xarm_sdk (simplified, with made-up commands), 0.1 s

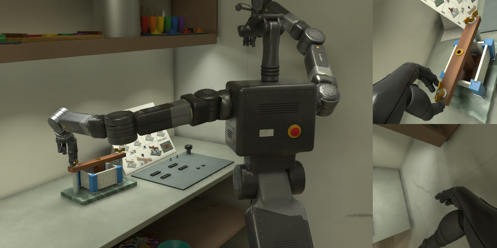R 564 -114 1408, 0 0 -100, 100 0 0, 96, tips 15 -12 123, 21 106 124, 4 106 125, -13 107 122, -28 104 102. L 225 721 982, 1 0 -100, -100 3 -1, 28, tips 16 -25 124, 24 -71 125, 6 -64 124, -10 -40 61, -22 -40 56. Base. Camera -1399 559 1515, 96 -18 -24, -18 -98 -1
right.set_servo_cartesian([564.4, -114.2, 1408.0, -180.0, -0.1, 90.1])
right.set_gripper_position(850)
right.move_thumb(14.9, -12.0, 123.1)
right.move_index(21.1, 105.6, 124.2)
right.move_middle(3.9, 106.3, 125.3)
right.move_ring(-12.5, 106.7, 121.6)
right.move_little(-28.1, 104.3, 102.2)
left.set_servo_cartesian([224.5, 720.8, 981.9, -179.5, 0.1, -91.5])
left.set_gripper_position(248)
left.move_thumb(15.7, -24.8, 124.2)
left.move_index(23.6, -71.1, 125.3)
left.move_middle(6.5, -64.4, 124.2)
left.move_ring(-9.9, -40.0, 61.3)
left.move_little(-21.5, -39.8, 56.4)
base.move(0.0, 0.0, 0.0)

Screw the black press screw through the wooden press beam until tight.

left.set_servo_cartesian([225.2, 720.9, 987.5, -179.5, 0.1, -91.5])
left.move_thumb(14.9, -25.8, 124.3)
left.move_index(24.1, -68.5, 125.6)
left.move_middle(6.5, -67.7, 125.3)
left.move_ring(-9.9, -41.0, 64.3)
left.move_little(-21.5, -39.8, 58.4)
base.move(0.0, 0.2, 0.0)
